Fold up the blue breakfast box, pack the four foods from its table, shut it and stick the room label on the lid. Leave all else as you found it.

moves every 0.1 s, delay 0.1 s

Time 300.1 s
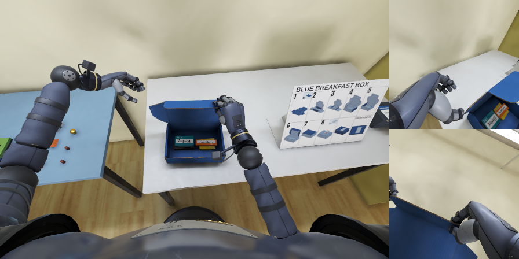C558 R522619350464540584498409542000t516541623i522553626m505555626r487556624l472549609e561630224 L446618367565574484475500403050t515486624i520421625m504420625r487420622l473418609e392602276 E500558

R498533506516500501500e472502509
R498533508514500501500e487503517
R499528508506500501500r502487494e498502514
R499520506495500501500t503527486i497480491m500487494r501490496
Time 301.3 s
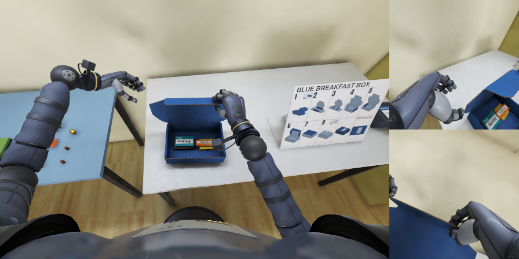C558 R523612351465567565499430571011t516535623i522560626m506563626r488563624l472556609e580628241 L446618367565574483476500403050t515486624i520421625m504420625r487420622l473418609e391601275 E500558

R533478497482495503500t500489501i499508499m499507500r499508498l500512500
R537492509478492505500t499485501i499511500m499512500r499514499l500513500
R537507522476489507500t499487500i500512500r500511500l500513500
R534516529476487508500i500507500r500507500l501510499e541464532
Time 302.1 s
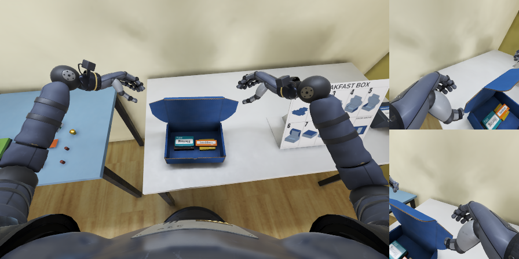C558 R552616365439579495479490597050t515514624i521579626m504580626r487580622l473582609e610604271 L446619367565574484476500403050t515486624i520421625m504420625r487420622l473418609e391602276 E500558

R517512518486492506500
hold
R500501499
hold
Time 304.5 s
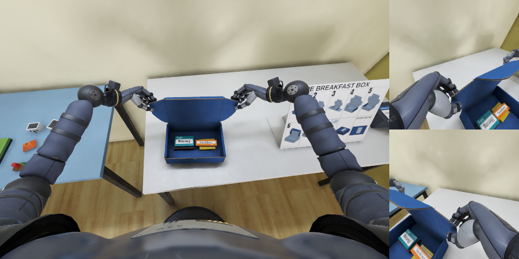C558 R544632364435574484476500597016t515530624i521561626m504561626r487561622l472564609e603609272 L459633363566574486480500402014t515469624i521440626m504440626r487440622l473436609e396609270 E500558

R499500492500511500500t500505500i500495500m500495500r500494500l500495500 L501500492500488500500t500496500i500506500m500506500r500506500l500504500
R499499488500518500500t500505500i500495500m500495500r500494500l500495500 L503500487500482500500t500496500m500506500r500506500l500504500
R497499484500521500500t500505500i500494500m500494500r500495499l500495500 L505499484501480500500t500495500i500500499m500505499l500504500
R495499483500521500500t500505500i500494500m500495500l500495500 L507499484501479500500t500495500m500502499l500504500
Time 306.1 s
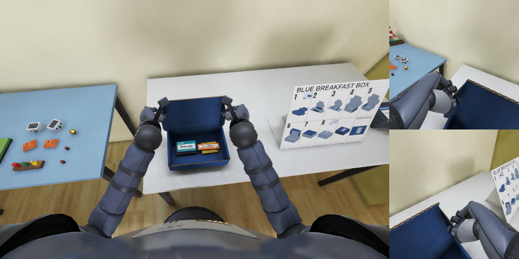C558 R532631351459574554579500561001t519540624i522560628m504552625r488549621l472549609e572630247 L472632350539574555581500442000t518460623i521442626m504449625r488452620l473450609e430630248 E500558

R514504507499476500500t498497500i501500499m500501499r500502499l500502500e557484507 L486502505499524500500t498502500i500500499m500497500r500497500l500497500
R516504509499475500500t498500500i500498499m500500499r500501500l500501500 L483502507499525500500t498500500i500501500m500499500r500499500l500499500
R516502511499475500500t499500500i500500499m500501500r500501500l500501500 L483501510499524500500t499501500i500500499m500499500r500498500l500498500
R516499510499477500500t500496500i500504499m500505500r500505501l500505500 L482499510500522500500t499504500i500496500m500496500r500496500l500496500
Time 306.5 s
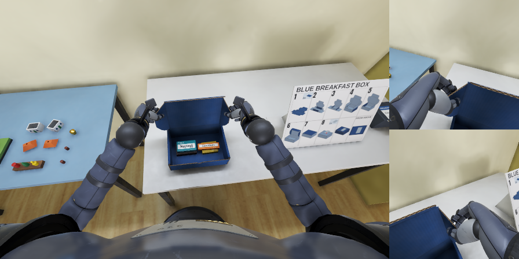C558 R538632353444574537555500584002t518538624i522559627m504552624r488550620l472551609e595622251 L466632352555574539557500418002t516462624i521443626m504447625r488450620l473448609e406622251 E500558

R520489506500482500500t499487500i500513499m500514501r500515501l500518500 L478489505500517500500t499514500i500488500m500487500r500485501l500482500
R524478501500487500500t498496500i499502500m500506501r500508501l501507500 L475478499500513500500t499506500i500497500m500494500r499491501l500491500
R525474498500488500500t498491500i499505500m500510501r500510501l500510500 L475475496500512500500t500512499i500493499m500490500r500490501l500492500
R522476497500489500500t499486500i499510499m500515500r500515501l500515500 L477476496500511500500t500514499i500488499m500485500r500489500l499485500
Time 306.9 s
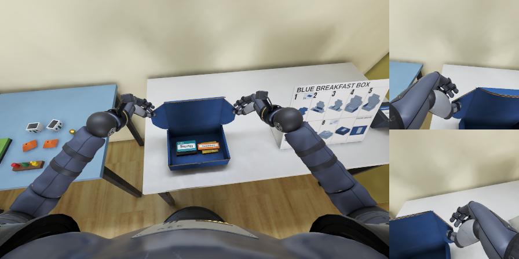C558 R546626354437575522532500595018t516530624i521565626m504562625r488561621l472562609e613608254 L457626352563574524536500407021t514473624i521436626m504438625r488438621l472436609e388608253 E500558

R514485499500494500500t499485500i500514499m500516500 L486485499500507500500t501514500i500485500m500484500r500483500l500484500
R505496500m500511500r500512500l501513500 Lt500507500r500488500l501487499
Lt500502501r500493500
Rt500498500 L500500500l500498500
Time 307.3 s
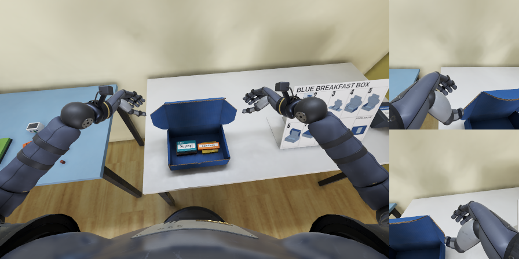C558 R551621354435575517525500597048t515516624i521579625m504579625r488578622l472580610e618603254 L452621352565574519527500404050t515486624i521421625m504421625r488422622l473419609e383602254 E500558

hold
Lt500499500
R500500499 L500500499
R499500498500499500500
L499500499
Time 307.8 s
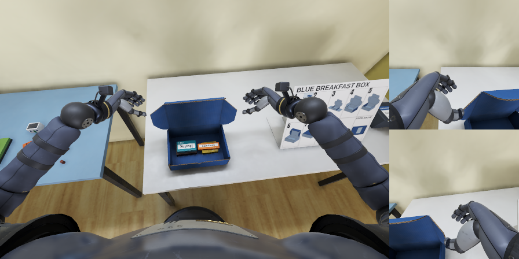C558 R551621353435575516525500597050t515514624i521579625m504579625r488580622l473582610e618603254 L452621352565574519527500404050t515486624i521421625m504421625r488421621l472418609e382602253 E500558

R500500500
hold
hold
R495497506504490498500t500498500i500502500m500502500r500502500l500502500 L504497504504508504500
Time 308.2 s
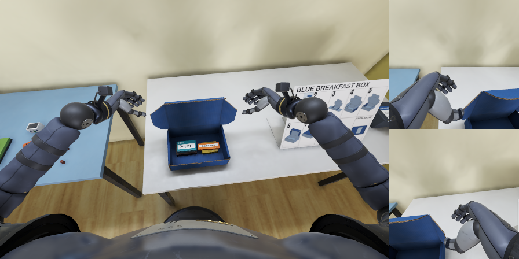C558 R551621353435575516524500597050t515514624i521579625m504579625r488580622l473582610e618603254 L452621351565574519527500404050t515486624i521421625m504421625r488421621l472418609e382602253 E500558

R490494512508480495500t500496500i500504500m500504500r500504500l500504500 L508494508508516507500m500499500r500499500l500499500
R490493515510477494500i500504500r500504500 L508494510509519508500
R490492515510477494500t500497500i500503500m500503500r500503500l500503500 L508494510509520508500t500501500i500499500
R490492515510476493500t500497500i500503500m500503500r500503500l500503500 L508493509509520508500
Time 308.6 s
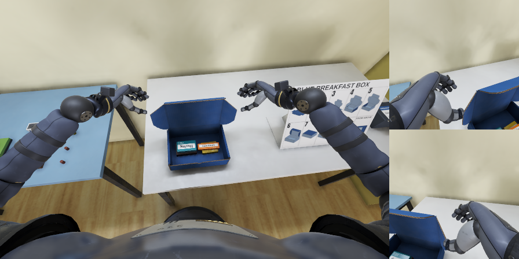C558 R546618359439579504486484598059t515510624i521584625m504584625r488584622l472587610e619598263 L456618355559580510495516401051t515486624i521420625m504420625r488420621l472417609e379596260 E500558

R489492514510476493500t500497500i500503500m500503500r500503500l500503499 L508493509509519508500r500499500
R489493514510477494500t500496500i500504500m500503500r500504500l500502499 L509495509509519508500
R489495513510477494500m500503500l500502499 L510498509509519507500t500501500i500499500m500499500r500499500l500499500
R487505511509480495500t500497500i500503500m500503500r500503500l499505499 L511508507507515505500
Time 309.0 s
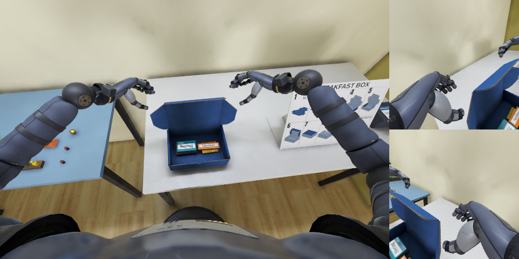C558 R542616365446584496455475586066t515506624i521587625m504587625r488588622l473587610e614596276 L459617359553585506468526409052t515487624i521420625m504420625r488419621l472417609e380592269 E500558

R485516508507485496500t500497500m500503500 L512519504505509504500t500501500i500499500r500499500
R487524503504492498500i500502500r500502500 L511524502503505502500
R489525498502497499500t500498500i500502500m500502500r500502500l500502499 L509523500t500504500i500496500m501496500r500496500l500496500
R489516492 L512514495t500505500i500495500m501495500r500495500l500495500
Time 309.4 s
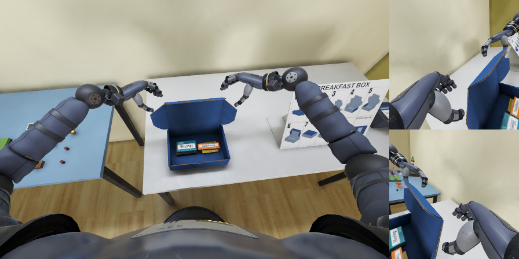C558 R537625366450587494441471576071t515504624i521590625m504590625r488591622l472592608e607600280 L464626360550586505459529414055t515488624i521418625m504418625r488417621l472415609e385597271 E500558

R488505488t500500499i499500500m500499500r500500499 L515502491i500497500r500497500l501497500
R488500487t500501500i500499500m500499500r500499500l500499501 L517497489t500506500i500494500m500494500r500494500l501495499
R488500486t501504500i500496500m500496500r500497500l500497501 L517498489t501503500i500497500m500497500r500497500l500498500
R488500486t501510501i500495501m500498500r500497500 L517499488t502502500l500499500
